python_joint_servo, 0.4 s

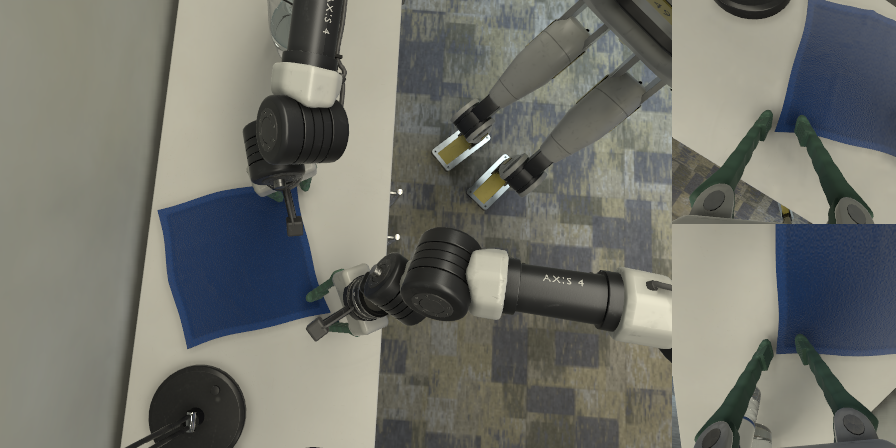R joints 144 11 -129 72 -65 31 78, 684 -200 28, -1 -3 -100, 95 -31 0, 36. L joints 138 1 -120 66 -49 5 140, 784 8 32, 43 -17 -89, -36 -93 0, 36. Torso joints 372. Camera 741 -12 859, -9 -10 -99, -76 65 1
right.servo_j([2.522, 0.192, -2.254, 1.256, -1.134, 0.535, 1.356])
right.gripper.move(0.036)
left.servo_j([2.401, 0.009, -2.086, 1.151, -0.863, 0.084, 2.450])
left.gripper.move(0.036)
torso.move(0.372)

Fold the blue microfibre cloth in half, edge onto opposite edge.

right.servo_j([2.482, 0.206, -2.208, 1.243, -1.167, 0.490, 1.333])
left.servo_j([2.379, 0.010, -2.084, 1.146, -0.858, 0.068, 2.442])
